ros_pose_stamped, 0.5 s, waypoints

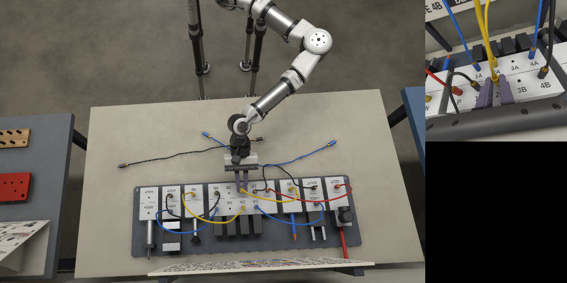R 905 -1 86, 82 0 -57, 0 -100 -1, 14. Base. Camera 1088 -66 1110, -33 -3 -94, 5 100 -4
pose: {position: {x: 0.9053, y: -0.0006, z: 0.0855}, orientation: {x: -0.887, y: 0.004, z: -0.462, w: 0.004}}
gripper: {position: 0.0136}
base: {forward: 0.0000, left: 0.0000, turn_left: 0.000}

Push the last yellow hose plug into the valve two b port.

pose: {position: {x: 0.9063, y: -0.0009, z: 0.0657}, orientation: {x: -0.887, y: 0.003, z: -0.462, w: 0.004}}
gripper: {position: 0.0005}
base: {forward: -0.0001, left: 0.0000, turn_left: 0.000}
